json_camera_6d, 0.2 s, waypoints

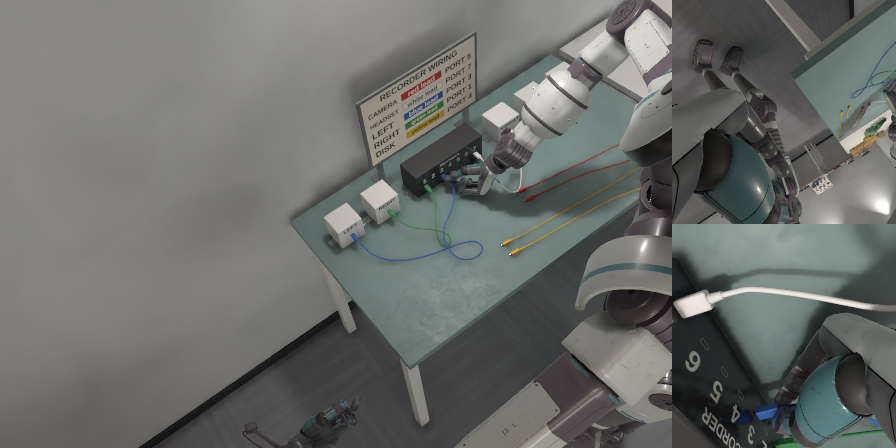R 365 -137 1946, -87 2 49, 35 72 60, 0, tips 19 48 153, 24 69 156, 9 55 80. L 32 411 1394, 69 -71 -16, -50 -30 -82, 11, tips 21 -36 153, 23 -80 155, 9 -54 93. Base. Camera 1560, -19 -59 -79
{"right": {"position": [0.365, -0.137, 1.946], "rotation": [0.342, -0.691, 0.637, 0.348, 0.722, 0.597], "gripper": 0.000, "thumb": [0.019, 0.048, 0.153], "index": [0.024, 0.069, 0.156], "middle": [0.009, 0.055, 0.080]}, "left": {"position": [0.032, 0.411, 1.394], "rotation": [-0.531, -0.641, 0.554, -0.495, -0.295, -0.817], "gripper": 0.011, "thumb": [0.021, -0.036, 0.153], "index": [0.023, -0.080, 0.155], "middle": [0.009, -0.054, 0.093]}, "base": [0.000, 0.000, 0.000]}

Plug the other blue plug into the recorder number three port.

{"right": {"position": [0.360, -0.145, 1.951], "rotation": [0.345, -0.694, 0.632, 0.347, 0.720, 0.601], "gripper": 0.000, "thumb": [0.023, 0.065, 0.147], "index": [0.027, 0.049, 0.148], "middle": [0.009, 0.055, 0.079]}, "left": {"position": [0.032, 0.411, 1.395], "rotation": [-0.531, -0.640, 0.555, -0.496, -0.296, -0.816], "gripper": 0.011, "thumb": [0.021, -0.036, 0.153], "index": [0.023, -0.080, 0.155], "middle": [0.009, -0.054, 0.092]}, "base": [0.000, 0.000, 0.000]}
